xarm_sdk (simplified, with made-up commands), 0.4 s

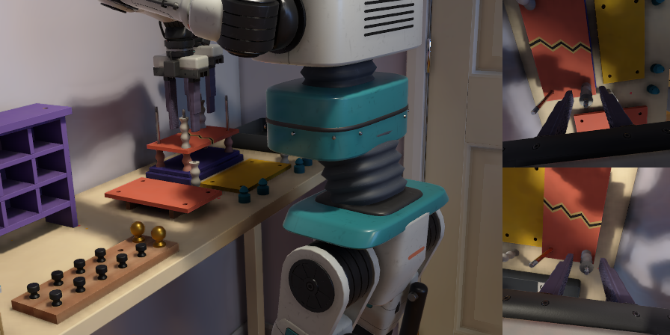R 603 -179 142, 0 0 -100, 98 18 0, 52. L 490 -13 141, 0 0 -100, -99 -17 0, 52. Base. Camera -673 1049 510, 64 -71 -29, -75 -66 -4
right.set_servo_cartesian([602.9, -179.5, 142.1, 179.8, 0.0, 100.1])
right.set_gripper_position(345)
left.set_servo_cartesian([489.7, -12.9, 141.4, -179.8, 0.0, -80.1])
left.set_gripper_position(345)
base.move(0.0, 0.0, 0.0)

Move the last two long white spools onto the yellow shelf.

right.set_servo_cartesian([602.5, -179.2, 142.0, 179.9, 0.0, 100.0])
right.set_gripper_position(79)
left.set_servo_cartesian([489.6, -12.9, 141.4, -179.8, 0.0, -80.1])
left.set_gripper_position(79)
base.move(0.1, 0.0, 0.0)
